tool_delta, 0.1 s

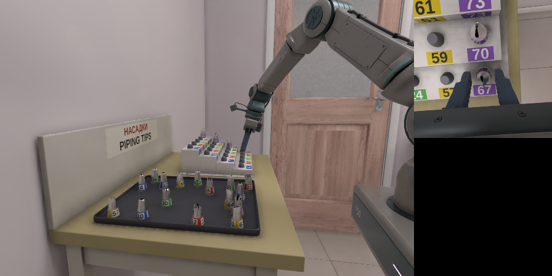R 152 187 939, -26 96 4, 18 1 98, 33. Camera 233, 0 16 99, 100 1 0

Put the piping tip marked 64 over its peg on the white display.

R502500494500500500500
